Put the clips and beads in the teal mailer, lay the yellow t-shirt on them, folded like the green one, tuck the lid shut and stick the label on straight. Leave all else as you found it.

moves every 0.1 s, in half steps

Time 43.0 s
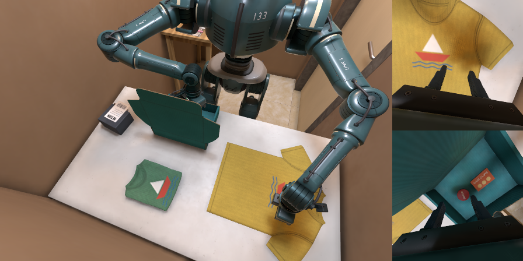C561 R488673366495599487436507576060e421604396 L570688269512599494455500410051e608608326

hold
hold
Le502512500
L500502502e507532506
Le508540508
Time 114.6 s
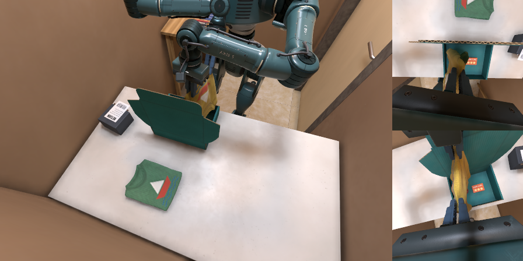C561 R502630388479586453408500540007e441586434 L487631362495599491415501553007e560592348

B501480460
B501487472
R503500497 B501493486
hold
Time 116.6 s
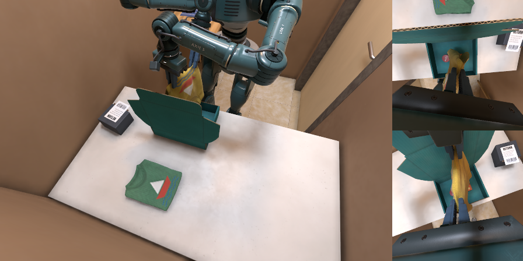C561 R490630395475586455412500548007e434586447 L473631371494599491420500560007e544592351

hold
hold
hold
hold
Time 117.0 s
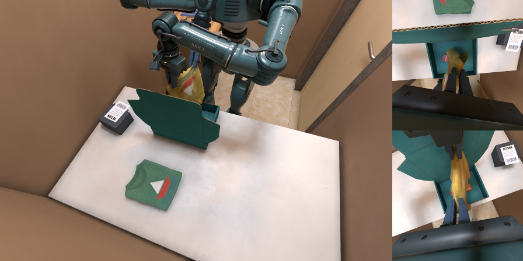C561 R490630395475586455412500548007e434586447 L473631371494599491420500560007e544592351

hold
hold
hold
hold
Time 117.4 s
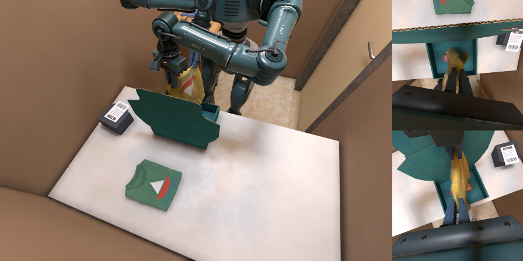C561 R490630395475586455412500548007e434586447 L473631371494599491420500560007e544592351

hold
hold
hold
hold
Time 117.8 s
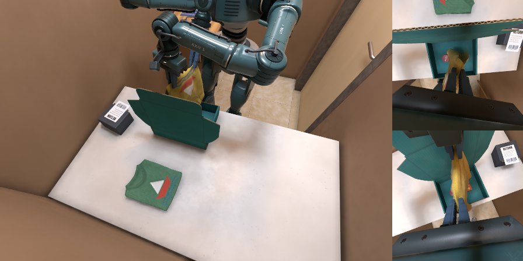C561 R490630395475586455412500548007e434586447 L473631371494599491420500560007e544592351

hold
R503502495497496495500 L508502492497496495500
R507504489494490490500 L516504486494490490500e502486499
R507504489494490490500 L517504484494490490500e505476497
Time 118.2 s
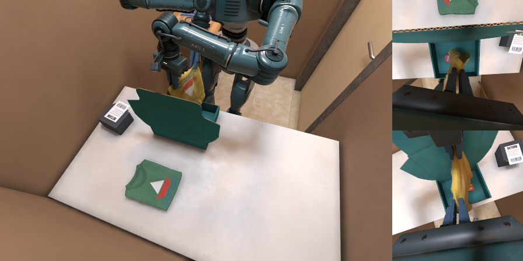C561 R491630394478586453411503546007e432587448 L474631370496599490419503559007e544591351

R507504489494490490500 L517504484494490490500e505478497
R509506490494490490500 L519504482494490490500e500482500
R509506490494490490500 L519504482495490488500e500484500
R507504487494490490500 L519504482495488488500e504482499
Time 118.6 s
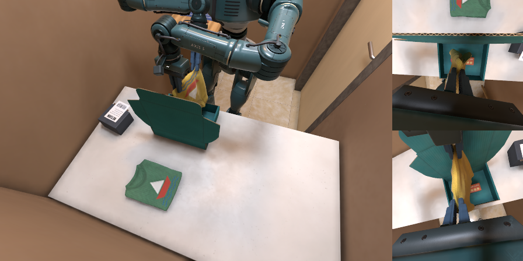C561 R493631392490584447408512538007e430590451 L478632366506599485415513551007e545587351

R507504487495488488500 L519506482494488490500e504482499
R507506487493488488500 L519504482492488490500e502480500
R509504488493488488500 L519504482493490488500e495484503
R509504490494490490500 L517504484495490488500e495486503
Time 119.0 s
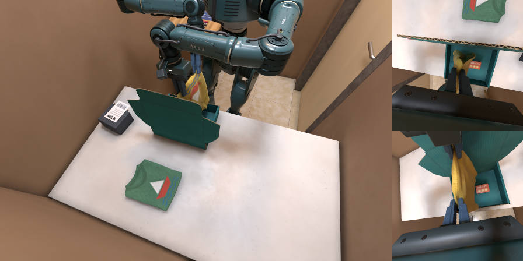C561 R494633389500583444407521530007e427594455 L482633363514597482412521543007e545583351

R507504489494492490500 L516504486496490491500e500482502
R509504490494490490500 L516504486494490490500e500484502
R506504491494490490500 L519504484494490490500e500486502
R503502495498494493500
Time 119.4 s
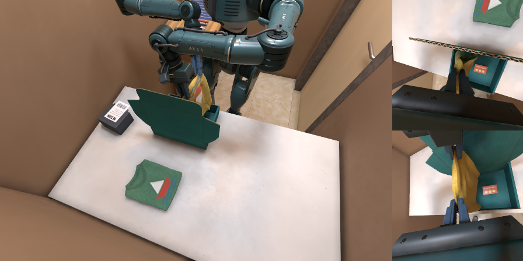C561 R496633387512579440407530521007e425597458 L486634359524595479411530535007e544580352

L503500497499498498500
hold
L500500500
hold
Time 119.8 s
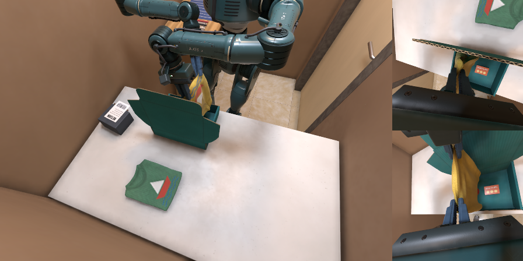C561 R497633387513579440407531520007e425598458 L486634358525594479411531533007e544579352

hold
R502500500
R504500501
hold
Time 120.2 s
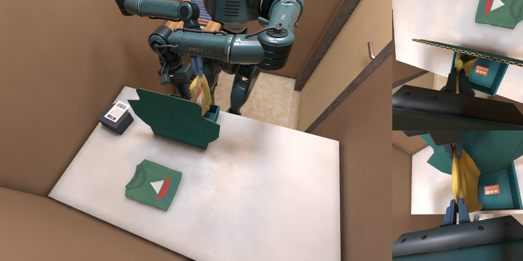C561 R497633387513579440407531520007e425598458 L486634358525594479411531534007e544579352

hold
hold
hold
hold
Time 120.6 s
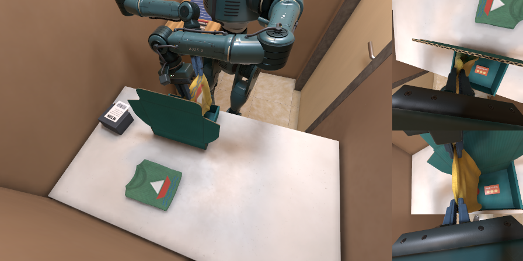C561 R497634387513579440407530520007e425598458 L486634358525594479411531534007e544579352

hold
hold
hold
hold
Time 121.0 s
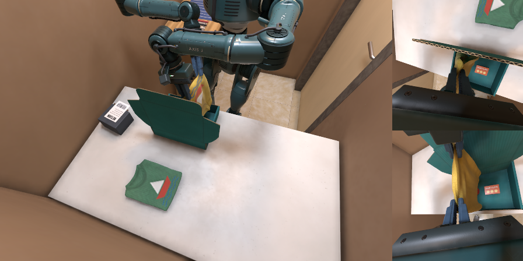C561 R497634387513579440407531520007e425598458 L486634358525594479411531534007e544579352

hold
hold
hold
hold
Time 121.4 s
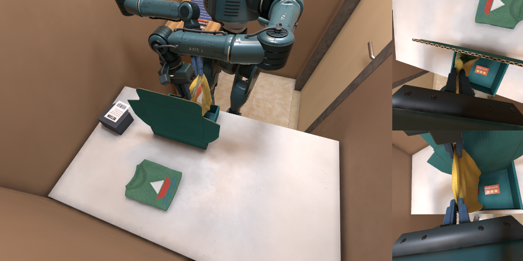C561 R497634387513579440407531520007e425598458 L486634358525594479411531534007e544579352

R514500493 L514500493e516488496
R528500489500498500500 L530498489500498502500e531478491
R539498485 L539498485e542482488
R541498484 L541498484501500502500
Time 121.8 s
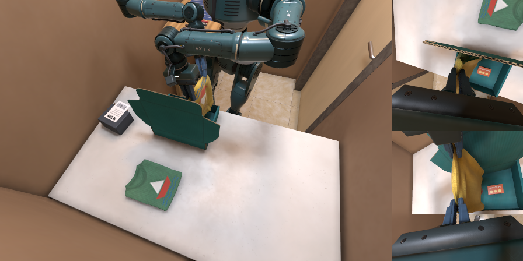C561 R502633385514579441407530519007e429598453 L492634356524595479411530533007e550576350

R537498485500500502500 L539498485
R535498486 L535498484
R536498487 L537498485
R539500485 L539498485
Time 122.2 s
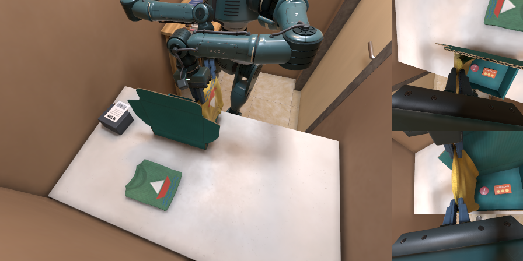C561 R510633381513579440406530519007e435597446 L500634353523595480410529533007e559576348

R538498487 L539498485
R536498487 L537498485502498500500
R536498487500500502500 L537498485
R537498485 L539498485
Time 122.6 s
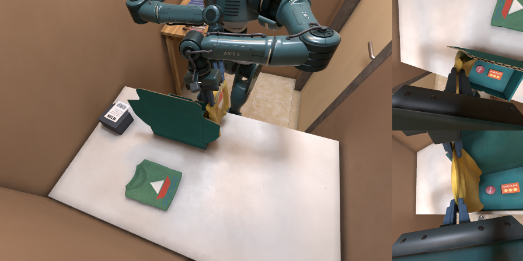C561 R519633378512580441406529519007e442596439 L508634350523595480410529533007e568577346

R537498485 L538498487500500502500
R535498486 L536500487
R535500486502500500500 L535500484
R534504488 L535504486e541498502
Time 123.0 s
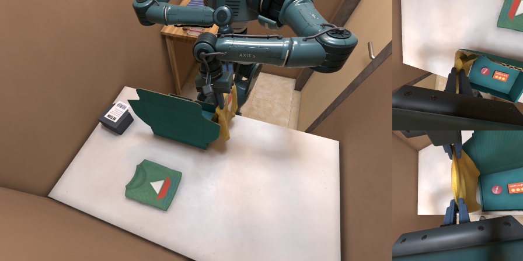C561 R525633375512580441406528519007e450595434 L516634347522596480410528533007e578578346

R527514490 L525514490
R516524494499498498500 L514524493500500498500
R505534497 L505536497499500496500
R496540501497500495500 L498540500
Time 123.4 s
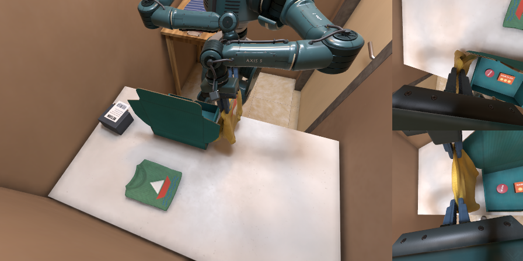C561 R530638373513580441406529519007e453598433 L520639345523595480410529533007e581579346

R488538505e484534514 L489538503499500498500
R479530509499500496500e477528519 L478530507499500498500
R470520511 L470518511499500496500
R468510512499500498500 L468508512
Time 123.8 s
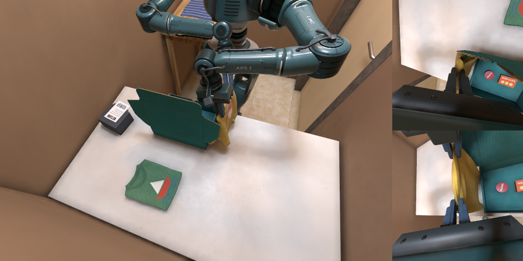C561 R527644375514579440407531519007e448603436 L517645346525595480411531533007e574582346

R466506512499500498500 L465506514499500498500
R464506513 L463506515
R461506515500500498500 L461506517499500498500
R461506515499500496500 L461508515
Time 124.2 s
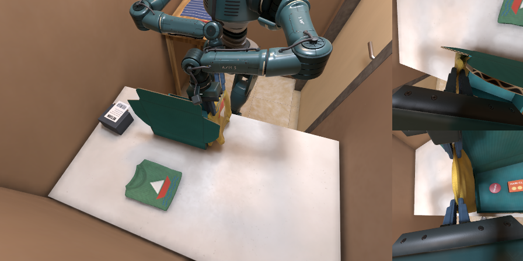C561 R518646378516578440408533519007e441604442 L508646350527594479411533532007e565583346

R464508513 L464508513e459496506
R468508512 L466508512499500498500
R465510514500500498500 L466508512
R464512513 L465510514
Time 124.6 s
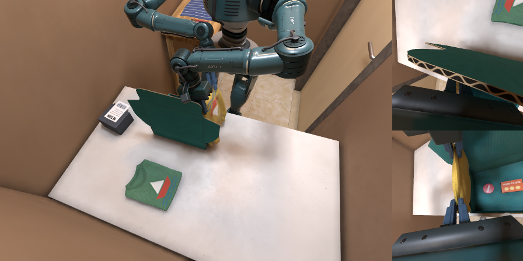C561 R512647380517578439408535518007e434605449 L501648352529593478412535532007e555583348

R465512514499500498500 L465510514500500498500
R468510512499500498500 L468510512
R466510512499500498500 L465510514499500498500
R466510512 L465510514
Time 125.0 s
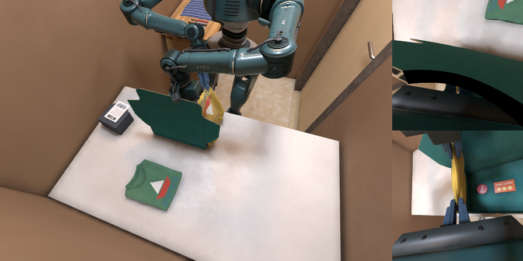C561 R504650383518577439409536518007e428606456 L494650355530593478412536532007e547585350

R477506509500500498500 L477506509
hold
hold
hold
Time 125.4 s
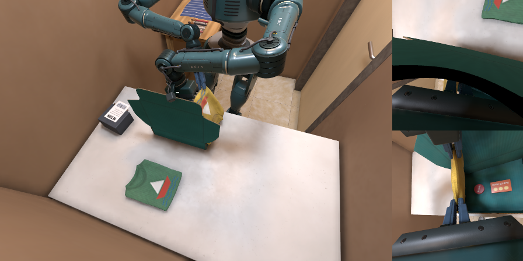C561 R500651385519577439409537518007e426606459 L490651356531592478413537532007e544585351

hold
hold
L500500500
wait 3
R498502501 L498502501
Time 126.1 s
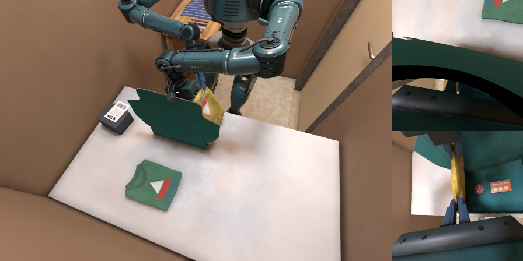C561 R500651385519577439409537518007e426606459 L490652356531592478413537532007e544585351

R488508505 L489508503
R479516509 L478516507
R473520510 L472520511499502498500
R473520510 L472520511
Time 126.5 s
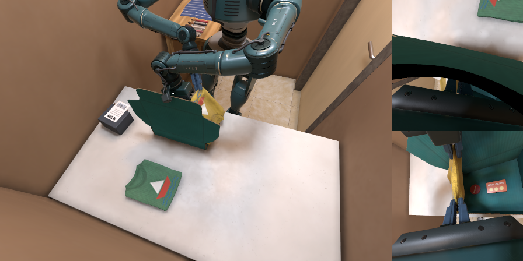C561 R495654386519577439409537518007e424607463 L485655358532592477413538532007e539587353

R474520512 L473518510
R474520512 L473520510
R472522511 L472524511
R470526511500500502500 L470526511
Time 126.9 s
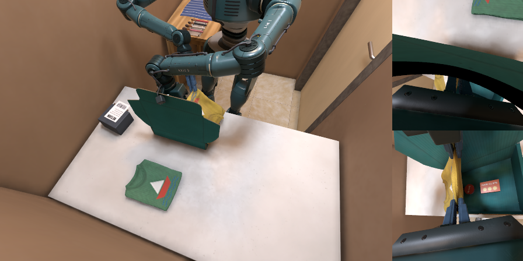C561 R489659389519577439409537518007e421608469 L479660360532592477413538532007e533591357

R470528511 L471526509500502502500
R475528510 L475526510
R477526509501500502500 L477526509501500504500e478510515
R477526509 L477528509
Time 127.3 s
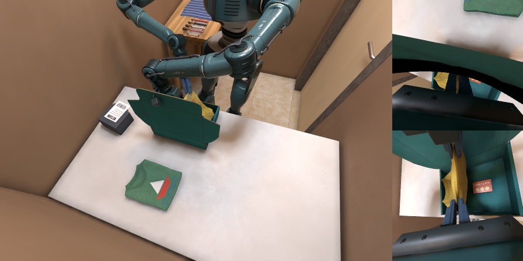C561 R484665391517577439408536519007e419610474 L474666362530593477413536533007e528594361

R480528507 L477528509
R479530509500500502500 L477528509501500502500
R477528509501500502500 L477528509
R477526509501500502500 L479528509
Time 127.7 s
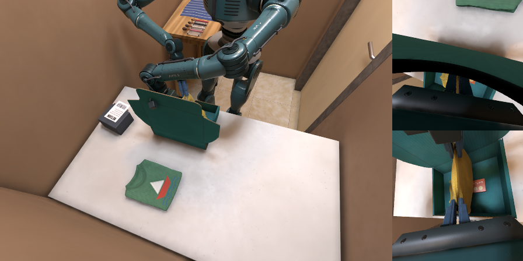C561 R479671392516578439408534519007e419612478 L469672364529593478412535533007e523598365

R477528509501500502500 L480528507501500504500
R479528509501500504500 L477528509500500506500
R480528507502500507500 L477526509500500506500
R480528507 L479528509502500507500
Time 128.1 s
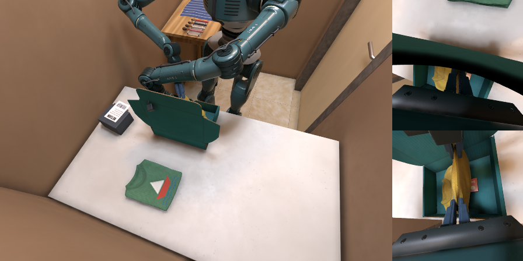C561 R475676394514579440407531519007e418613481 L464677366526594479411532533007e520602368

R479528509501500504500 L480528507502500507500
R479528509502500507500 L479528509
R479528509502500507500 L479526509501500504500
R480526507501500504500 L480526507502500507500
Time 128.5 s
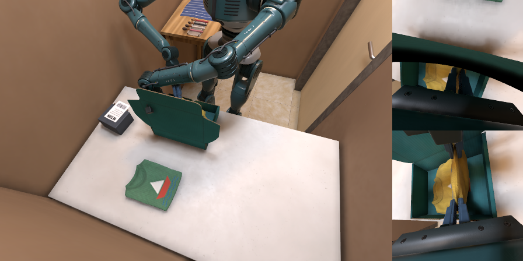C561 R469683396510580441406526520007e418615483 L459684368522596480410527534007e517606372

R489516503501500502500 L487516503
R498506501
L500500500
hold
R500500500
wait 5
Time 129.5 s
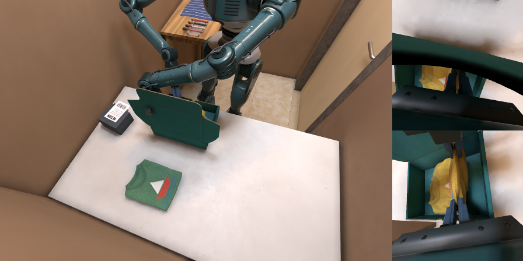C561 R468685396510581442405526520007e418615483 L458686368520596481410526534007e517608374

R493506502501500502500 L493508502501500502500
R486514505501500504500 L488514505501500504500
R484518506501500504500 L486516507503500505500
R486518507503500505500 L484516506503500505500
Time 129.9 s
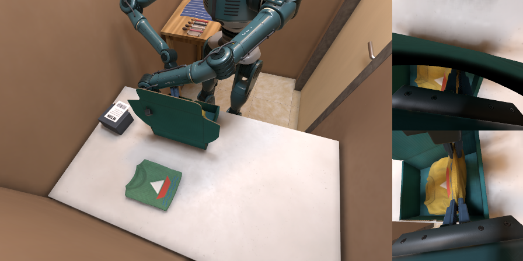C561 R466687397508581442405523520007e418616484 L456688369518597482409523534007e516609375

R484516504503500505500 L484518506502500507500
R484516504503500505500 L484518506502500507500
R484516506503500505500 L484516506501500504500
R486516507502500507500 L484516506500500506500
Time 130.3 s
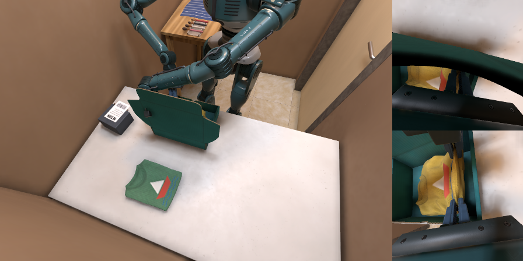C561 R463691398505583444404519521007e419616484 L453692370514598483408519534007e514612378

R491516504 L490514506502500507500
R496514501501498504500 L498514501503500505500
R500514500501498504500 L498514500501500504500
R502512500501500504500 L500512498501500504500
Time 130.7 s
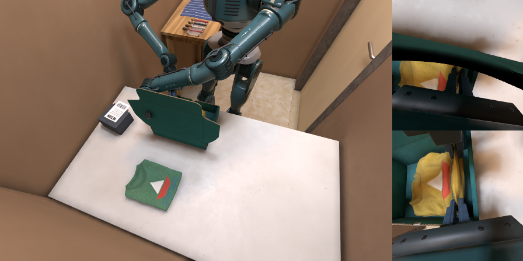C561 R461695399502583445403515520007e419617484 L451695371510598485407515535007e515614379

R507510498501500504500 L505510497501500504500
R512506495501500504500 L511508497e511496482
R514506495 L514506495501500502500
R514504495501500502500 L514504493501500502500
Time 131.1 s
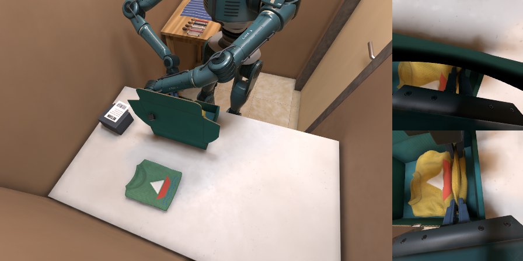C561 R464696398499584445403513520007e421620482 L454697370508599486407512535007e517613375

R514504493 L514504493501500502500
R514504495501500502500 L514506495501500502500
R509504498 L509504498
hold
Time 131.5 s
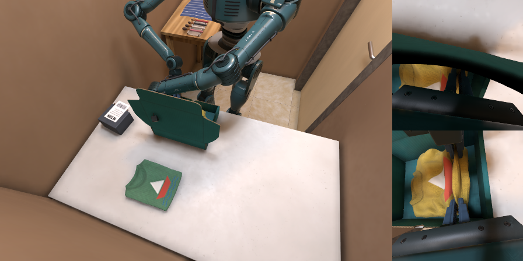C561 R466697397498584446403511520007e422621479 L456698369506599486407511535007e520614372

R500500500
L500500498
hold
hold
hold
L500500498
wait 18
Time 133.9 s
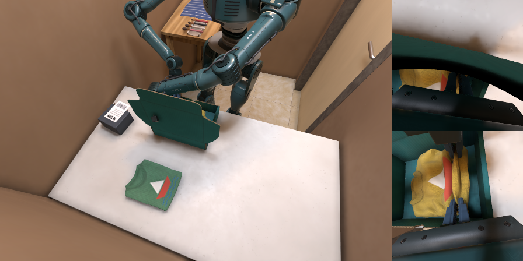C561 R466697397498584446403511520007e422621479 L456698369506599486407511535007e520614372

R507480498499500498500 L507480498499500498500
R516458496499500496500 L516458496497500495500
R518448494500500494500 L520448493498500493500
R520448493498500493500 L520448493498500493500
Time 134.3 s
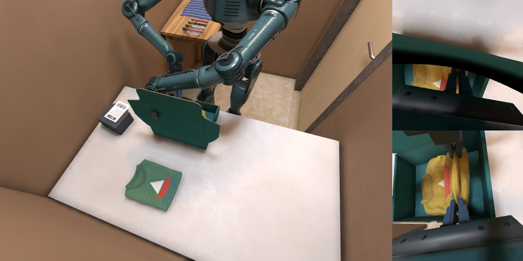C561 R469688396501584445403515520007e421618479 L459689368510598485407515535007e522609368

R523452491497502495500 L523452491
R525454490499502496500 L525454492499498496500e519466476
R530456489 L530458489e521464474
R530458489 L532460488499500498500e525470473
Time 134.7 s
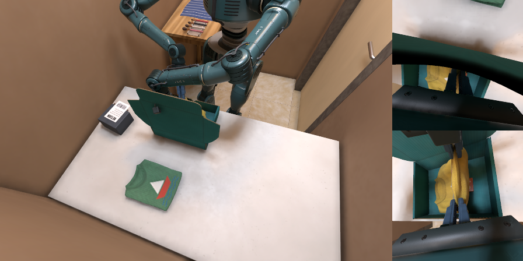C561 R475678394503583444404518521007e421615476 L465679366512598484408517534007e527602363

R532462488 L534460488
R533460486499500498500 L532458488500500498500
R534460488 L532460488501500496500
R534458490 L532460488
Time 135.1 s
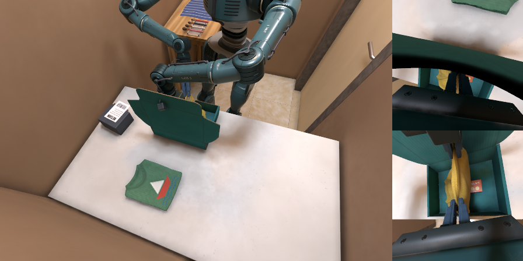C561 R483669391504583444404519521007e422613470 L472670363514598483408519534007e534597357

R532458488 L532460488
R532460488499500498500 L532460488499500498500
R532460488 L532460488
R532458488 L532458490
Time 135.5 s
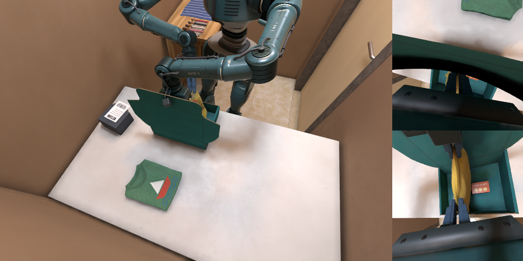C561 R489660389505582443404520521007e425610463 L480661360515597483408520534007e541592353

R530452487 L530454489500500498500e528470487
R527448490500500498500 L528448489
R520446493499500498500 L523446491499500496500
R518450494499498498500 L518448494
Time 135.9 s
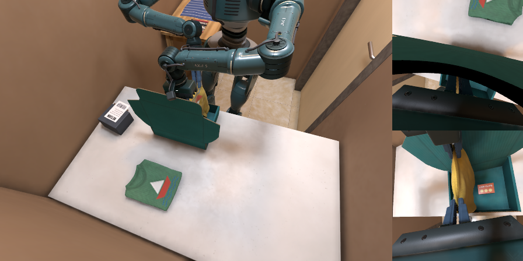C561 R495650387506582443404521521007e427604457 L485651359516597482408521534007e547585350

R516450494499500498500 L516450496
R516448494499500498500 L516448494499498498500
R516450494 L516450494
R518452492499500498500 L518452492499500498500e515470500
